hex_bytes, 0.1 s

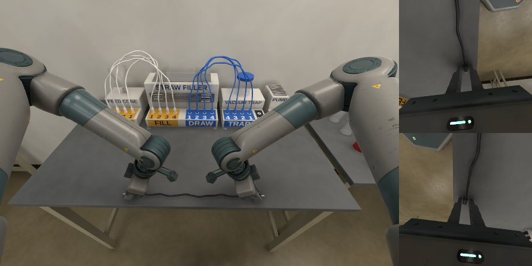R 203 549 264, 50 86 0, 1 0 100, 22. L -248 549 270, -50 87 0, 0 0 -100, 22. Base. Camera 568, 0 69 73, 100 0 0

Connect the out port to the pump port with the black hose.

800800800800800800D47800800800800800800D47800800800
